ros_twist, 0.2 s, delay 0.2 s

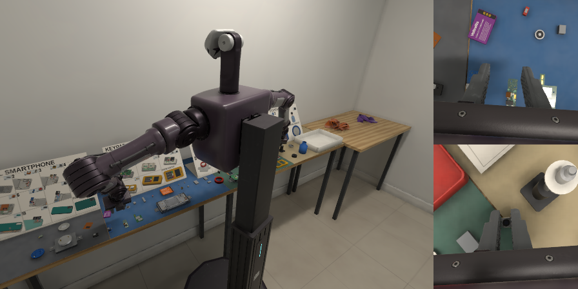R 223 -815 848, 29 -34 -90, -76 -65 0, 12. L 417 341 876, 45 -11 -89, -25 -97 0, 39. Base. Camera -496 679 1667, 59 -67 -45, -74 -67 2

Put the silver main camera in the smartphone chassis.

right_twist: {linear: {x: 0.035, y: 0.243, z: 0.020}, angular: {x: -0.01, y: 0.00, z: 0.14}}
right_gripper: {position: 0.010}
left_twist: {linear: {x: 0.000, y: 0.002, z: 0.000}, angular: {x: 0.00, y: 0.00, z: 0.00}}
left_gripper: {position: 0.039}
cmd_vel: {linear: {x: 0.000, y: 0.000}, angular: {z: 0.00}}
